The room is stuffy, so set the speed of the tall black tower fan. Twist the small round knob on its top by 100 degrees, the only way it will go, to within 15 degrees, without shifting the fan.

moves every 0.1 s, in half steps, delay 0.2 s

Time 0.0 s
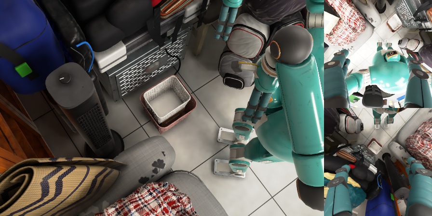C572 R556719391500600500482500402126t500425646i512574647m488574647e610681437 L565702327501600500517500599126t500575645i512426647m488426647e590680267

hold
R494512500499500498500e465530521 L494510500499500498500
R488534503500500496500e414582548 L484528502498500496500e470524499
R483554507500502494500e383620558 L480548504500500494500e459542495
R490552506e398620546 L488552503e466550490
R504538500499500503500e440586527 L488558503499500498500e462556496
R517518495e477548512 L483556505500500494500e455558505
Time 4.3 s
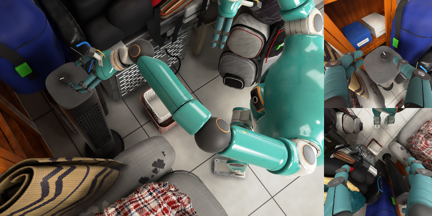C572 R556732391501600500482501402126t500425646i512574647m488574647e587709448 L445757357415552492503521598069t500544646i512458647m488458647e543724305

hold
hold
hold
hold
L488512507t500495500i500505500m500505500
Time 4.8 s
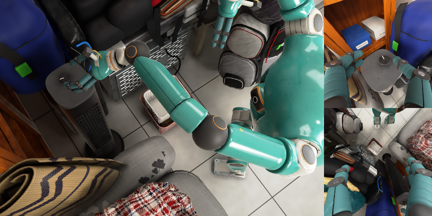C572 R556732391501600500482501402126t500425646i512574647m488574647e587709448 L443758358414550492503521598069t500544646i512458647m488458647e543725306

L476526516
L468544522t500495500i500505500m500505500
L467550520i500502500m500502500
L474550515t500491499i500507499m500507499
L484540509t500497500i500503500m500503500
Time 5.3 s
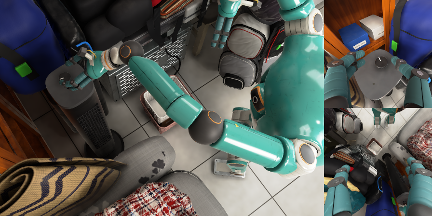C572 R556732391501600500482501402126t500425646i512574647m488574647e587709448 L438765361414551492503521598059t500539646i512462647m488462647e541730311

L491528504t500492499i500507499m500507499
L494516502t500503500i500498500m500498500
L498508501i500498500m500498500
L500504500
hold
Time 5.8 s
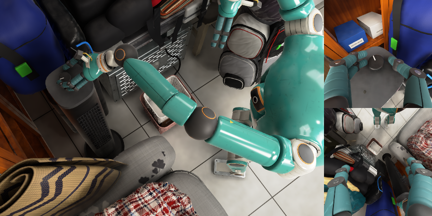C572 R556732391501600500482501402126t500425646i512574647m488574647e587709448 L435773363414550492503521598049t500533645i512467646m488467646e539738316

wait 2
L500504500t500492500i500508500m500508500
L503508501t500488500i500512500m500512500
Lt500488500i500512500m500512500
Lt500488500i500512500m500499500
Lt500498499i500501499m500503499
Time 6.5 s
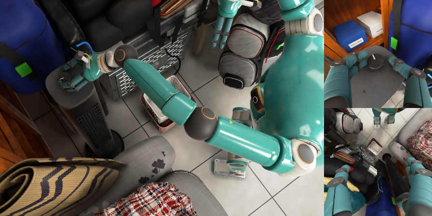C572 R556732391501600500482501402126t500425646i512574647m488574647e587709448 L435774363414550492503521598040t500529645i512473646m488471647e539738315

Lt500491496i500506497m500511497
Lt500485493i500510496m500518495
Lt500491497i500506498m500512497
Li500505499m500512497
Lt500490497i500506499m500513497
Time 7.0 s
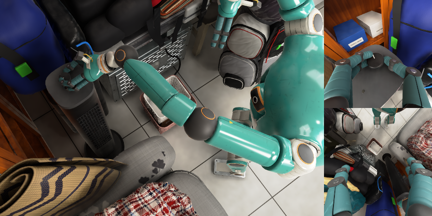C572 R556732391501600500482501402126t500425646i512574647m488574647e587709448 L435774363414550492503521598025t500520643i512481644m488474646e539738315

L501498502500502500500t500486495i500509498m500516496
L502498499501508502500t500484494i500511497m500518495
L501498497501516502500t500482492i500512495m500520494
L501498497500526500500t500481492i500513495m500521494e499480451
L501496497500536500500t500479491i500514494m500522493
L502496495500540500500m500521494
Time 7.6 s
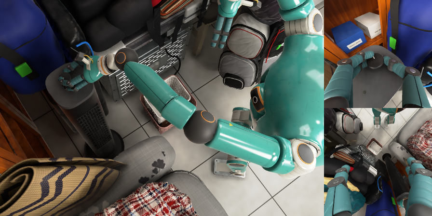C572 R556732391501600500482500402126t500425646i512574647m488574647e587709448 L435775363413550497509521597023t500519644i512483645m488475646e538737312

L502496495500540500500
L500496496502540499500
L500496496502540499500
L500496496502540499500t500480492i500513495m500519495
L500496496500540500500
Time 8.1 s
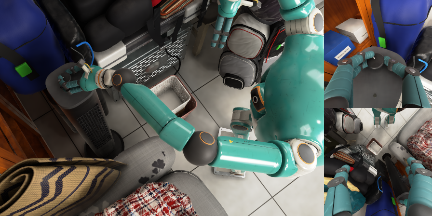C572 R556732391501600500482500402126t500425646i512574647m488574647e587709448 L435775362419550529544521587022t500519644i512484645m488476646e537735293

L500496496500540500500
L500494496502538499500i500511495m500517495
L498494496503532501500t500482492
L498494496503524501500i500510496m500516496
L501494497502514499500t500482493m500515496
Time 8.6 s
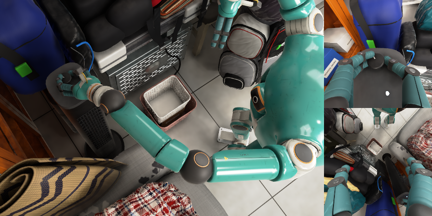C572 R556732391501600500482500402126t500425646i512574647m488574647e587709448 L436775362432550553570521569022t500520644i512484645m488477646e535743285

Lt500483493i500509496
hold
Lm500514496
hold
hold
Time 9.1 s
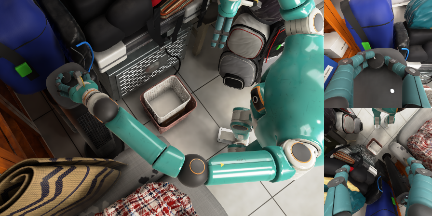C572 R556732391501600500482500402126t500425646i512574647m488574647e587709448 L436775362439550561577521560022t500520644i512484645m488477646e534749284

Lt500485494i500507497m500512497
Lt500494498i500503499m500505499
L499494498t500501500i500499500m500499500
Lt500502500i500498500m500498500
Lt500502500i500496500m500496500
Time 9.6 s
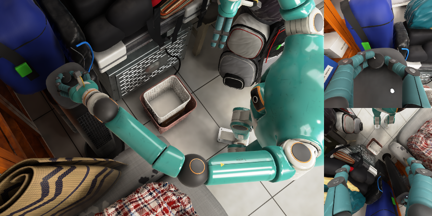C572 R556732391501600500482500402126t500425646i512574647m488574647e587709448 L436775362439550561577521560023t500520644i512484645m488477646e534749284

Lt500502499i500495500m500495500
Lt500509500i500486501m500489500
Lt500512500i500484501m500486500
Lt500511500m500492500
Lt500505500m500498500
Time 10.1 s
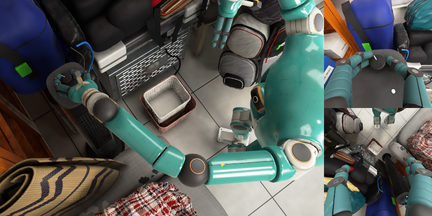C572 R556732391501600500482500402126t500425646i512574647m488574647e587709448 L436773362438549561577521561036t500527645i512479645m488471647e534749285

Li500496500m500502500
hold
L500500500
L500498500t500500501
L500496500
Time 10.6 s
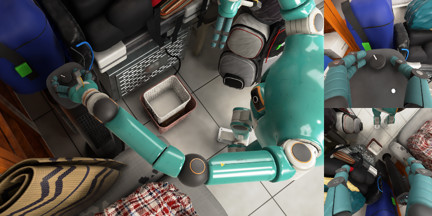C572 R556732391501600500482501402126t500425646i512574647m488574647e587709448 L436774362438550561577521560055t500537645i512465646m488464647e534749285

L500496500498494501500
L500494500498488501500
L501492502500478500500
L500492504500468500500
L500494506500462500500
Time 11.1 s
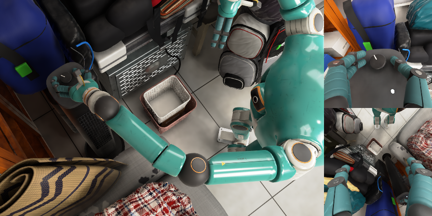C572 R556732391501600500482501402126t500425646i512574647m488574647e587709448 L436774362436550558574521563055t500537646i512465646m488464647e534747285

L502496504502462499500
L501498502502462499500
L499500503502460499500e512470551
L500500506502460499500
L500498506500460500500
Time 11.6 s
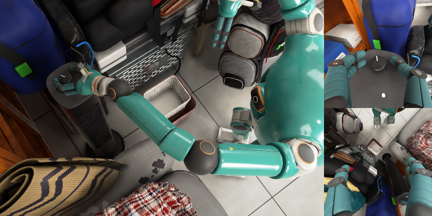C572 R556732391501600500482501402126t500425646i512574647m488574647e587709448 L435772362421550535551521584055t500537646i512465646m488464647e538734292

L500502506499460498500
L500504506500460500500
L500506504502466499500
L500504504500474500500
L499502503500484500500
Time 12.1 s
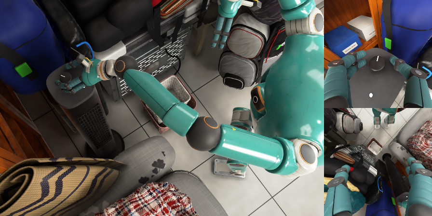C572 R556732391501600500482501402126t500425646i512574647m488574647e587709448 L435772362413550505517521596055t500537646i512465646m488464647e539732309

L501502502500492500500
L500500500500496500500
hold
hold
hold
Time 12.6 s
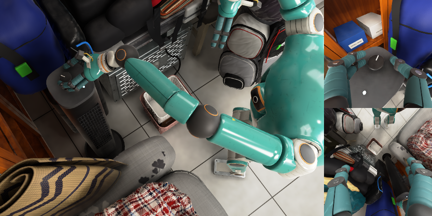C572 R556732391501600500482501402126t500425646i512574647m488574647e587709448 L435773363414550492503521598055t500537646i512465646m488464647e540735316

hold
hold
hold
hold
hold
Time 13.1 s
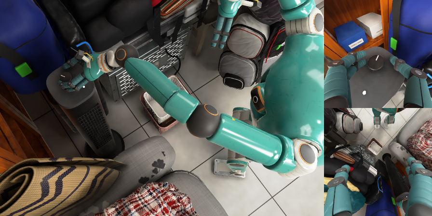C572 R556732391501600500482501402126t500425646i512574647m488574647e587709448 L435773363414550492503521598055t500537646i512465646m488464647e540735317

hold
hold
hold
hold
hold
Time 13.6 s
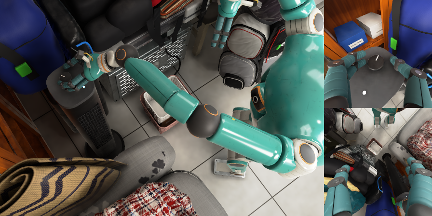C572 R556732391501600500482501402126t500425646i512574647m488574647e587709448 L435773363414550492503521598055t500537646i512465646m488464647e540735317

hold
hold
hold
hold
hold
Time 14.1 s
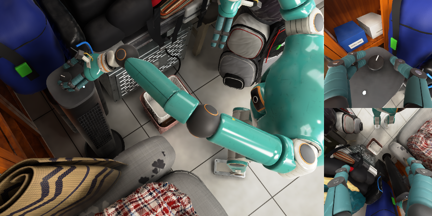C572 R556732391501600500482501402126t500425646i512574647m488574647e587709448 L435773363414550492503521598055t500537646i512465646m488464647e540735317

hold
hold
hold
hold
hold
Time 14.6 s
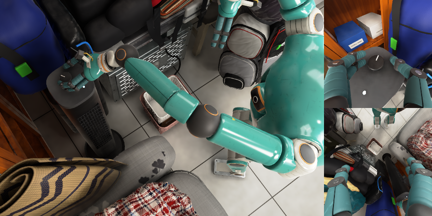C572 R556732391501600500482501402126t500425646i512574647m488574647e587709448 L435773363414550492503521598055t500537646i512465646m488464647e540735317

hold
hold
hold
hold
hold
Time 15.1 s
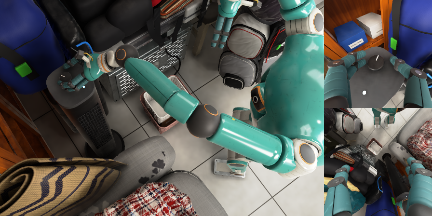C572 R556732391501600500482501402126t500425646i512574647m488574647e587709448 L435773363414550492503521598055t500537646i512465646m488464647e540735317

hold
hold
hold
hold
hold
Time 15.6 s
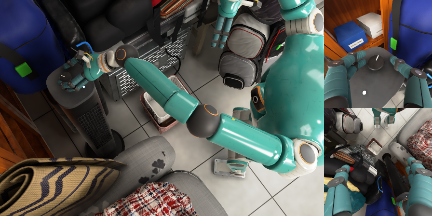C572 R556732391501600500482501402126t500425646i512574647m488574647e587709448 L435773363414550492503521598055t500537646i512465646m488464647e540735317

hold
hold
hold
hold
hold
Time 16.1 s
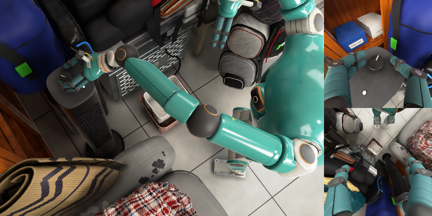C572 R556732391501600500482501402126t500425646i512574647m488574647e587709448 L435773363414550492503521598055t500537646i512465646m488464647e540735317

hold
hold
hold
hold
hold
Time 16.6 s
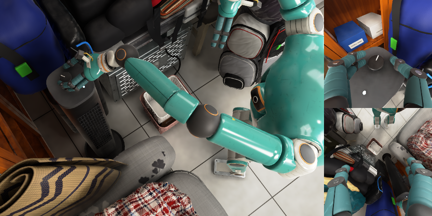C572 R556732391501600500482501402126t500425646i512574647m488574647e587709448 L435773363413550492503521598055t500537646i512465646m488464647e540735317

hold
hold
hold
hold
hold
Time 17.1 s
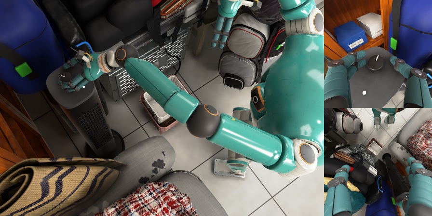C572 R556732391501600500482501402126t500425646i512574647m488574647e587709448 L435773363413550492503521598055t500537646i512465646m488464647e540735317

hold
hold
hold
hold
hold
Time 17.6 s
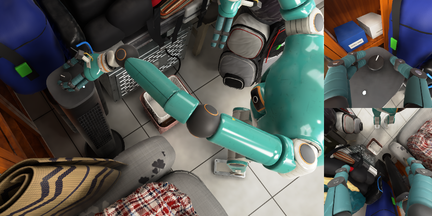C572 R556732391501600500482501402126t500425646i512574647m488574647e587709448 L435773363414550492503521598055t500537646i512465646m488464647e540735317

hold
hold
hold
hold
hold
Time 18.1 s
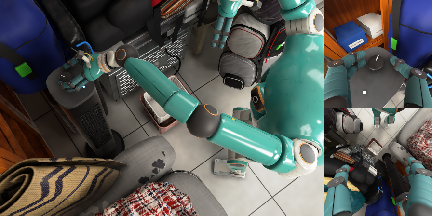C572 R556732391501600500482501402126t500425646i512574647m488574647e587709448 L435773363414550492503521598055t500537646i512465646m488464647e540735317

hold
hold
hold
hold
hold
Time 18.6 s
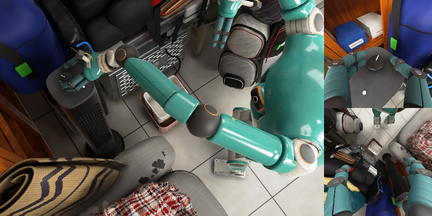C572 R556732391501600500482501402126t500425646i512574647m488574647e587709448 L435773363414550492503521598055t500537646i512465646m488464647e540735317

hold
hold
hold
hold
hold
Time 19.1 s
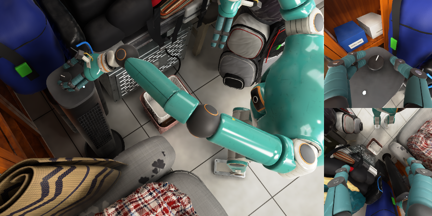C572 R556732391501600500482501402126t500425646i512574647m488574647e587709448 L435773363414550492503521598055t500537646i512465646m488464647e540735317

hold
hold
hold
hold
hold
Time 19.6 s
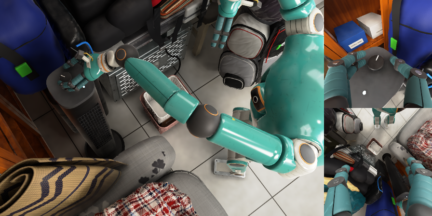C572 R556732391501600500482501402126t500425646i512574647m488574647e587709448 L435773363414550492503521598055t500537646i512465646m488464647e540735317

hold
hold
hold
hold
hold
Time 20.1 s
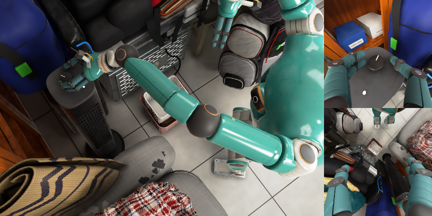C572 R556732391501600500482501402126t500425646i512574647m488574647e587709448 L435773363413550492503521598055t500537646i512465646m488464647e540735317

hold
hold
hold
hold
hold
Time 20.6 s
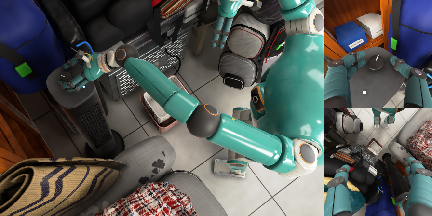C572 R556732391501600500482501402126t500425646i512574647m488574647e587709448 L435773363414550492503521598055t500537646i512465646m488464647e540735317

hold
hold
hold
hold
hold
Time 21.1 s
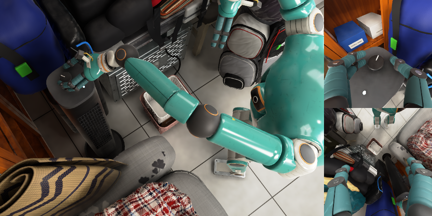C572 R556732391501600500482501402126t500425646i512574647m488574647e587709448 L435773363413550492503521598055t500537646i512465646m488464647e540735317

hold
hold
hold
hold
hold
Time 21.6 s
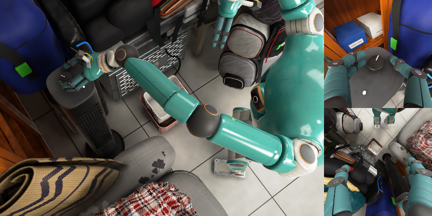C572 R556732391501600500482501402126t500425646i512574647m488574647e587709448 L435773363413550492503521598055t500537646i512465646m488464647e540735317

hold
hold
hold
hold
hold
